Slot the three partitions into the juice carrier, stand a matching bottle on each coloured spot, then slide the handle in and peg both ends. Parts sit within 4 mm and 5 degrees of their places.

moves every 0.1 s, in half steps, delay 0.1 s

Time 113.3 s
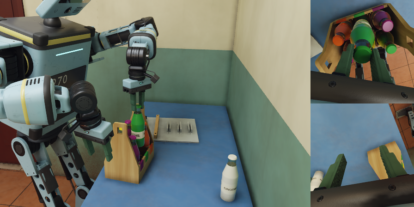C521 R455618436511597522412499548060e372564408 L480609509500600501427500431030e488536584

hold
L500496500
L500498500
L500510498500498500500
L498528498
L498544500500500502500
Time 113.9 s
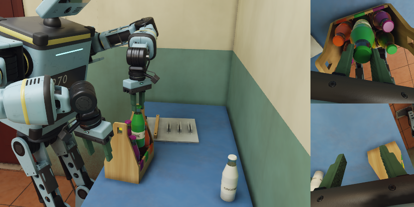C521 R455618436511597522412499548060e372564408 L480610509500600501428500431030e488536584

L498554500e505526491
L500566500e504530487
L500574500e504538485
L500566500e502536488
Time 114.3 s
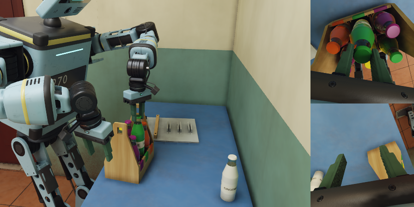C521 R455619436511597522412499548060e372564408 L480623509499600501428500431030e489542582

L498550500e500528490
L498534502e501520494
L500520502e501512496
L500506500
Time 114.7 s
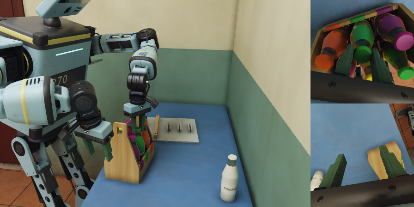C521 R455619436511597522412499548060e372564408 L480635510499600501428500431030e489549580

hold
hold
hold
L500502500500500500516
hold
